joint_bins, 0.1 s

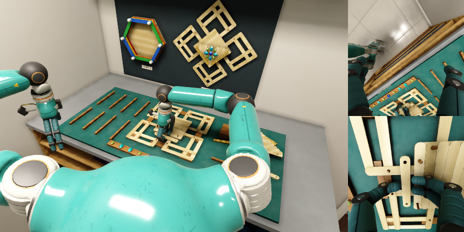R joints 108 44 -78 89 90 -84 95, 531 -52 826, 0 1 -100, 89 -45 0, 20, tips 0 -19 130, 12 18 131, -12 18 130. L joints 122 105 -81 124 -70 92 66, 392 338 983, 1 0 -100, 94 33 1, 126, tips 0 88 138, 12 -86 139, -12 -87 139. Torso joints 394. Base. Camera -207 -51 1507, 80 -4 -60, -4 -100 2

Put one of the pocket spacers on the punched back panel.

128 128 128 128 128 128 129 41 128 128 128 128 128 128 128 128 128 128 128 128 128 128 128 128 255 128 128 128 128 128 128 128 128 128 128 128 128 128
